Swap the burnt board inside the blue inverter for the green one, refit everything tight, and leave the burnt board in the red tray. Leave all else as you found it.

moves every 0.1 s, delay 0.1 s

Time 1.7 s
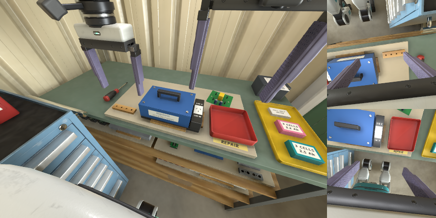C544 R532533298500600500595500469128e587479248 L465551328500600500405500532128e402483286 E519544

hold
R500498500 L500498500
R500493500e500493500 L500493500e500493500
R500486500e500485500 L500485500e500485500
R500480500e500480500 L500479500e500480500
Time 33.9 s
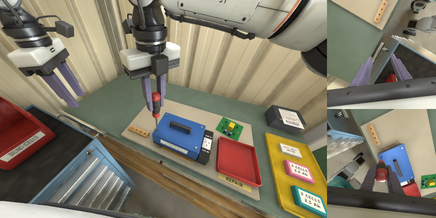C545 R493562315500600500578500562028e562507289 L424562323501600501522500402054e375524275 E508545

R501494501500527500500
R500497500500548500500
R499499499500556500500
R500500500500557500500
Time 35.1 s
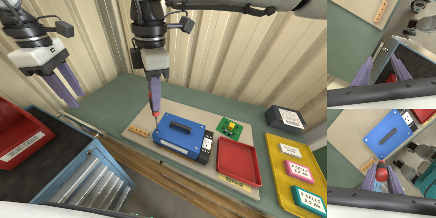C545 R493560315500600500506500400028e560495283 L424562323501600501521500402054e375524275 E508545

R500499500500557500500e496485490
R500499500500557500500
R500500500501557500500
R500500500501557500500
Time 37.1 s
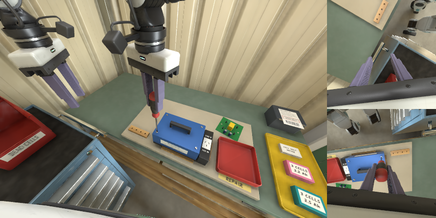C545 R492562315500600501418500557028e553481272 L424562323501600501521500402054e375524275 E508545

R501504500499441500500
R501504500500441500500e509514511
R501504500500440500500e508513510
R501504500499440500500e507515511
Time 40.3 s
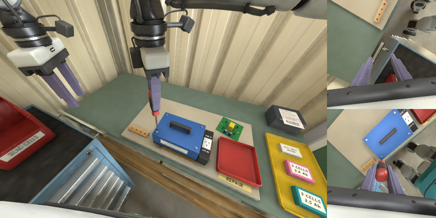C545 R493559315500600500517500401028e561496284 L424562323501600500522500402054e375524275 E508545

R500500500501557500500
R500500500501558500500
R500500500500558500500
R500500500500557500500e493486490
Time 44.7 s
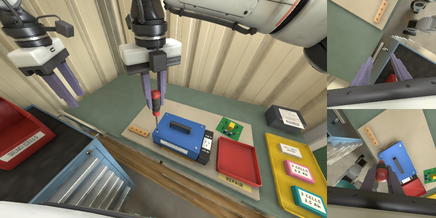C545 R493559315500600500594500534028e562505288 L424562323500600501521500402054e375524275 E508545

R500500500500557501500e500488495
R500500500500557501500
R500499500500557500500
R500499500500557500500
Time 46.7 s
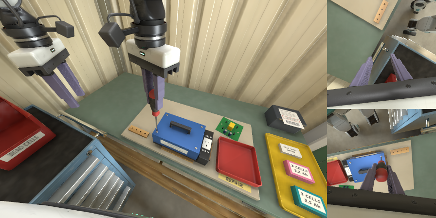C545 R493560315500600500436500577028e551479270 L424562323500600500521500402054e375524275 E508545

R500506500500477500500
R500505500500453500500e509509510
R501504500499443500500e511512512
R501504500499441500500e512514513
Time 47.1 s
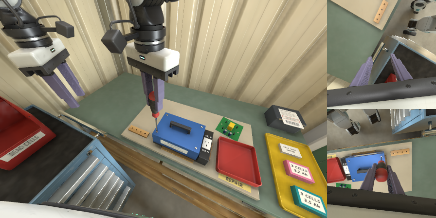C545 R492561315500600500412500548028e553482273 L424562323501600501521500402054e375524275 E508545

R501504500500441500500
R501504500500441500500
R501504501499441500500
R501504501499441500500
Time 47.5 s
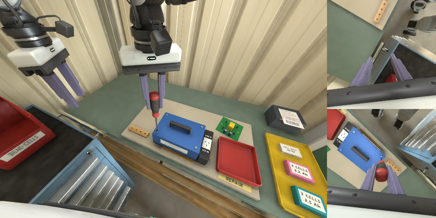C545 R492561315500600501404500473028e557486277 L424562323501600501522500402054e375524275 E508545

R501504500500441500500e506514511
R501504500500440500500e505513509
R501504500500440500500e504514510
R501504501499441499500e504515509
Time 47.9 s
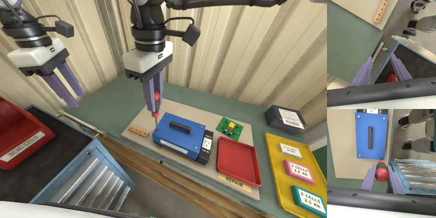C545 R492561315500600501461500408028e560492282 L424562324501600501521501402054e375524275 E508545

R501504501499441499500e503515509
R501504501500441500500e503515509
R501504500500441500500e503514507
R501504501500441500500e502514507
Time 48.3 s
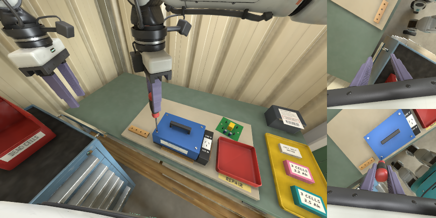C545 R493561315500600500547500412028e561498285 L424562323501600501521500402054e375524275 E508545

R501504501500441499500e502514507
R501504501500441499500e501513506
R501504501499441500500e502512505
R501504501499441500500
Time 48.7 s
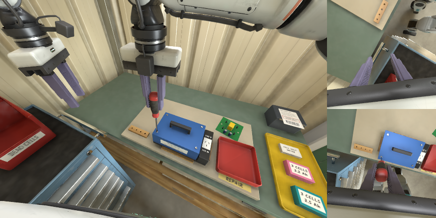C545 R493561315500600501598500481028e562503287 L424562323501600501521500402054e375524275 E508545

R501504501500440499500
R501503501500445499500
R501498501500470500500
R501494501500499500500
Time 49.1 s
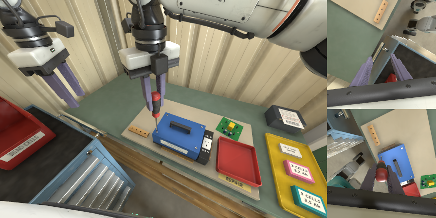C545 R493561315500600500578500563028e562508289 L424562323501600501521500402054e375524275 E508545

R500494500500527500500
R500497500500547500500
R500499500500555500500e500488495
R500500500500557500500
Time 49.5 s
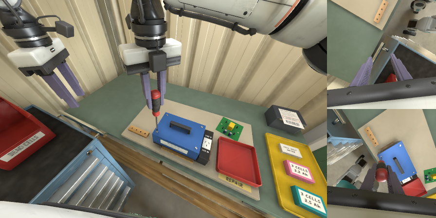C545 R493559315500600500594500534028e562506288 L424562323501600500522500402054e375524275 E508545

R500500499500557500500
R500499499500557500500
R500499500500557501500
R499500500500557501500e499487493
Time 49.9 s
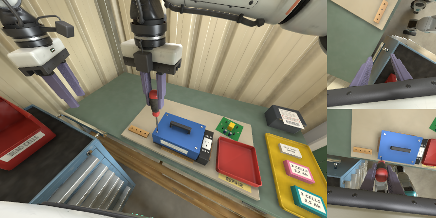C545 R493559315501600500587499450028e561501286 L424562323500600501521500402054e375524275 E508545

R500500500500557500500
R499499500500557500500
R499500500500557500500
R500500500500557500500
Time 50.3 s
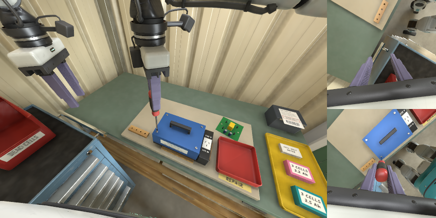C545 R493559315500600500517500401028e561495283 L424562323501600500522500402054e375524275 E508545

R500500500501557500500e496485490
R500500500501557500500
R500499500500558500500
R500499500500558500500
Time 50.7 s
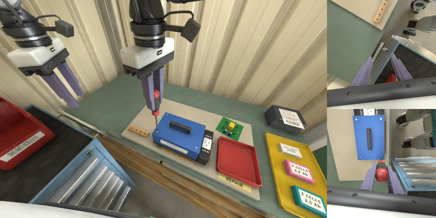C545 R492559315500600500427500432028e558489279 L424562323501600501521500402054e375524275 E508545

R500500500500557500500e492485489
R500500500500556500500
R500499500500557500500
R500500500500557500500
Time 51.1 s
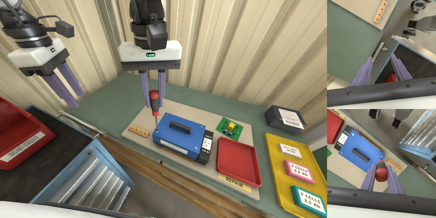C545 R492560315500600500400500502028e556484275 L424562323501600501521500402054e375524275 E508545

R500500500500557500500e487487485
R500501500500553499500
R500504500500533499500
R501508500500511500500
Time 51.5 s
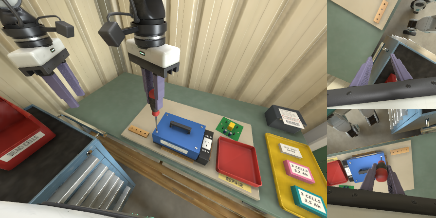C545 R492560315500600500436500577028e550479269 L424562323500600500522500402054e375524275 E508545

R501507500
hold
hold
R500504500500475499500
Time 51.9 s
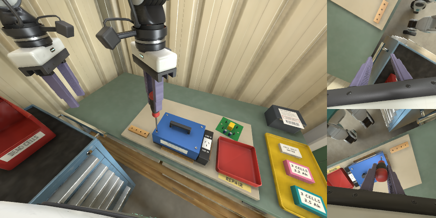C545 R493561315500600500444499583028e550479269 L424562323500600501521500402054e375524275 E508545

R500504500500450500500
R501504500499442500500
R501504501499441500500
R501504500499441500500
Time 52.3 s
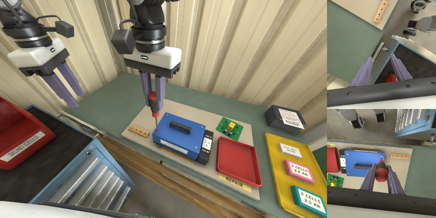C545 R492561315500600501408500538028e554482273 L424562323500600501521500402054e375524275 E508545

R501504500500441500500e509513512
R501504500500440500500e507513511
R500504501499440500500e507515512
R501504501499441500500
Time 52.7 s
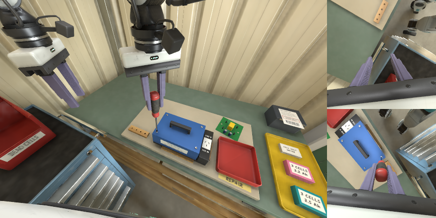C545 R492561315500600501412500452028e558488278 L424562324501600501521501402054e375524275 E508545

R501504500500441500500
R501504500500441500500
R501504501499441500500
R501504501499441500500e503514508
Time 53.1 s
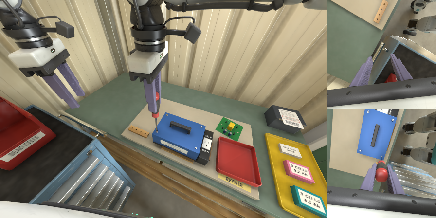C545 R492561315500600501493500400028e561496284 L424562323501600501521500402054e375524275 E508545

R501504501500440500500e503512506
R501504500500440500500
R501504501500441499500
R501504501500441499500
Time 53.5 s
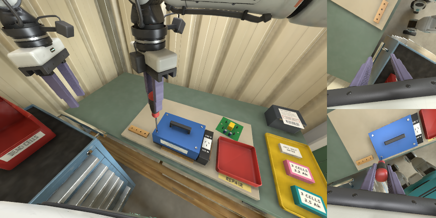C545 R493561315500600500566501425028e562499286 L424562323500600501522500402054e375524275 E508545

R501504501499441500500
R501504501499441500500
R501504501500441500500e502509504
R501504501500441499500
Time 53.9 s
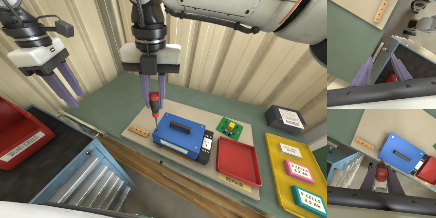C545 R493561315500600500600500503028e562505288 L424562323500600501522500402054e375524275 E508545

R501503501500445499500
R501498501500469500500
R501494501500498500500
R500494501500527500500
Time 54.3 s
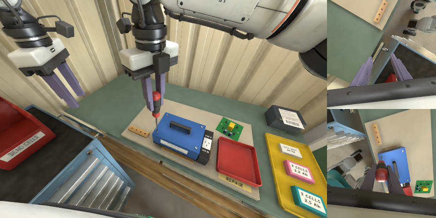C545 R493561315500600500574500568028e562507289 L424562323501600501521500402054e375524275 E508545

R500497500500548500500
R500499499500555500500
R500500500500557500500e500489495
R500500500500557500500
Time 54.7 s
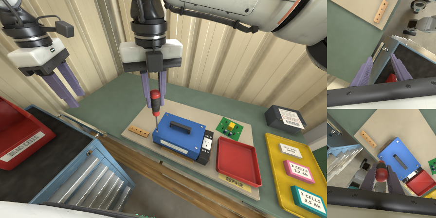C545 R493559315500600500600500503028e562503287 L424562323500600500522500402054e375524275 E508545

R500499500500557501500
R500500500500557501500e500488494
R500500500500557500500
R499499499500557500500
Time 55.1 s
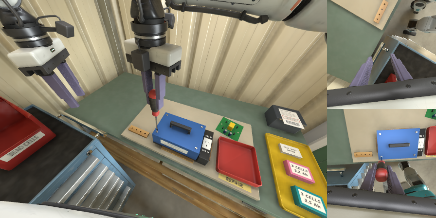C545 R493559315500600500574500432028e562499285 L424562323500600500521500402054e375524275 E508545

R499499499500557500500
R499500500500557501500e497487492
R500500501500557500500
R500500500500557500500
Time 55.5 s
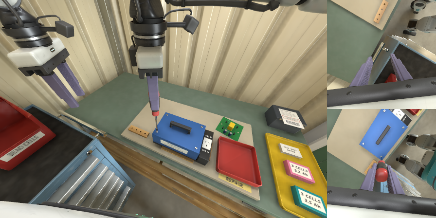C545 R492559315500600500495500400028e560494282 L424562323500600500522500402054e375524275 E508545

R499500500500558500500
R500499500500558500500e494485490
R500499500501557500500
R500500500501557500500
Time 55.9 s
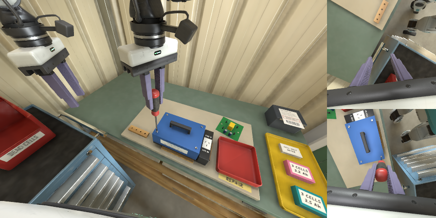C545 R492559315500600499420500441028e558488278 L424562323501600501521500402054e375524275 E508545

R500500500500557500500
R500500500500557500500e489487488
R500500500500557500500
R501499500500557500500
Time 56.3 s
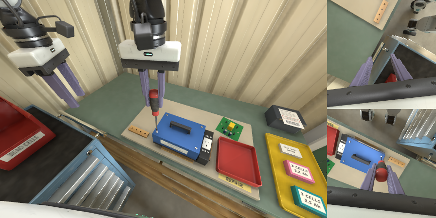C545 R492559315500600500403500524028e555483273 L424562323500600500521500402054e375524275 E508545

R501500500500553500500
R500505500500532500500
R500509500500507499500
R500506500500477500500e502504505
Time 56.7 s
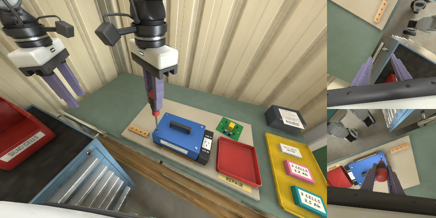C545 R493560315500600500442500582028e551479269 L424562323500600500522500402054e375524275 E508545

R500504500500453500500
R500504500500443500500
R500504500499441500500
R501504501499441500500
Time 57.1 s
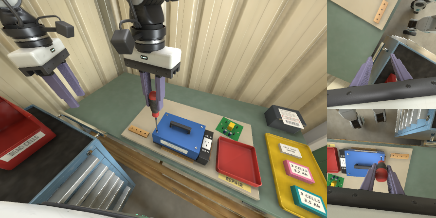C545 R492561315500600501408500538028e553482273 L424562323501600501521501402054e375524275 E508545

R501504500499441500500
R501504500499441500500e509514511
R501504500500440500500e507513510
R501504500500440500500e507515511
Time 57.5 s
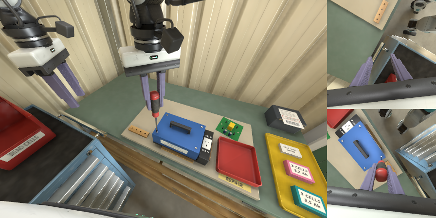C545 R492561315500600500418500443028e558489279 L424562323501600501521500402054e375524275 E508545

R501504501499441500500e506516511
R501504501499441500500
R501504500500441500500
R501504500500441500500
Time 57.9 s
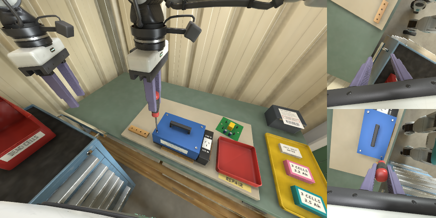C545 R492561315500600500493500400028e561495283 L424562323501600501522500402054e375524275 E508545

R501504501499441500500
R501504501499440499500e502513507
R501504501500440499500e502511506
R501504501500441500500e502512506
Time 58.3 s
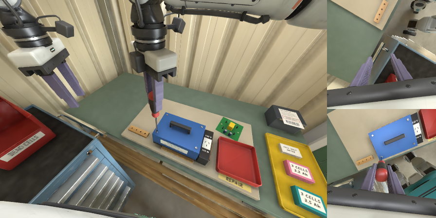C545 R492561315500600500566500425028e562499286 L424562323501600501521500402054e375524275 E508545

R501504501499441500500
R501504501499441499500
R501504501500441499500
R501504501500441500500
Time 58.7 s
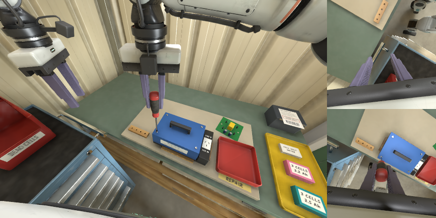C545 R492561315500600500600500504028e562504288 L424562323500600501522500402054e375524275 E508545

R501504501500445500500
R501504501500466499500
R501504501500487499500
hold
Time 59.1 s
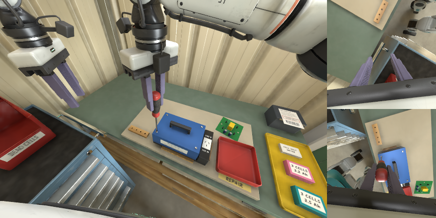C545 R492561315500600500572500569028e562508290 L424562323500600501521500402054e375524275 E508545

hold
R501503501500505500500
R501501501500509500500
R501498501500506499500
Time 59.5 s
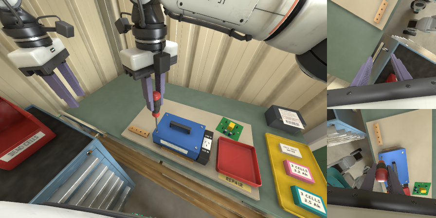C545 R493561315500600500573500569028e562508290 L424562323501600501521500402054e375524275 E508545

R501494501500504499500
R501489501500510500500e499490496
R502488502500519500500
R502491504500526500500
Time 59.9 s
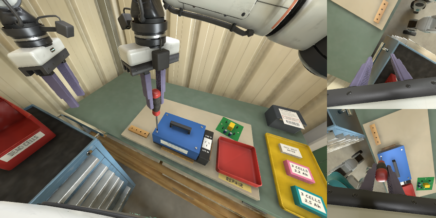C545 R493558315500600500580500559028e561506289 L424562323501600500522500402054e375524275 E508545

R502496504500530500500
R502499504500534500500
R502499506500538500500
R502499506500541500500
